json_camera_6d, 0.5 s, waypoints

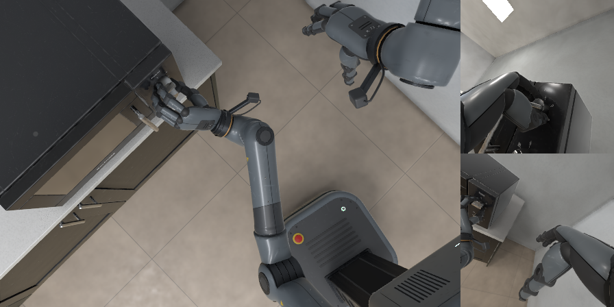R 182 -183 691, 0 10 99, -54 -84 9, 96, tips 17 -13 122, 29 106 124, 6 107 125, -18 107 121. L -141 -148 854, -71 -70 8, 52 -45 73, 29, tips 17 -24 123, 26 -69 125, 6 -70 125, -14 -62 121. Camera 978, 0 -10 -99
{"right": {"position": [0.182, -0.183, 0.691], "rotation": [-0.841, 0.538, -0.052, -0.541, -0.837, 0.086], "gripper": 0.096, "thumb": [0.017, -0.013, 0.122], "index": [0.029, 0.106, 0.124], "middle": [0.006, 0.107, 0.125], "ring": [-0.018, 0.107, 0.121]}, "left": {"position": [-0.141, -0.148, 0.854], "rotation": [0.475, -0.562, -0.678, 0.516, -0.446, 0.731], "gripper": 0.029, "thumb": [0.017, -0.024, 0.123], "index": [0.026, -0.069, 0.125], "middle": [0.006, -0.070, 0.125], "ring": [-0.014, -0.062, 0.121]}}

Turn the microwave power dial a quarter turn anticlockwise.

{"right": {"position": [0.181, -0.183, 0.692], "rotation": [-0.841, 0.538, -0.051, -0.541, -0.837, 0.087], "gripper": 0.096, "thumb": [0.017, -0.013, 0.122], "index": [0.029, 0.106, 0.124], "middle": [0.006, 0.107, 0.125], "ring": [-0.018, 0.107, 0.121]}, "left": {"position": [-0.129, -0.135, 0.857], "rotation": [0.475, -0.567, -0.673, 0.518, -0.438, 0.735], "gripper": 0.034, "thumb": [0.017, -0.021, 0.123], "index": [0.026, -0.072, 0.125], "middle": [0.006, -0.073, 0.126], "ring": [-0.014, -0.064, 0.121]}}
